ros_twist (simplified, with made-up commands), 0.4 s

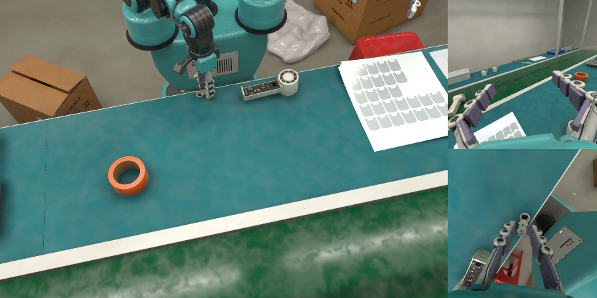R 272 -38 771, 0 0 -100, -94 -35 0, 32. L 358 390 1067, 88 -48 -7, -47 -88 11, 116. Camera 1051 -68 1714, -51 4 -86, 16 99 -4

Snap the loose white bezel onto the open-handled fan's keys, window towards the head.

right_twist: {linear: {x: -0.001, y: 0.000, z: 0.002}, angular: {x: -0.01, y: 0.00, z: 0.00}}
right_gripper: {position: 0.013}
left_twist: {linear: {x: 0.000, y: 0.000, z: 0.000}, angular: {x: 0.00, y: 0.00, z: 0.00}}
left_gripper: {position: 0.116}
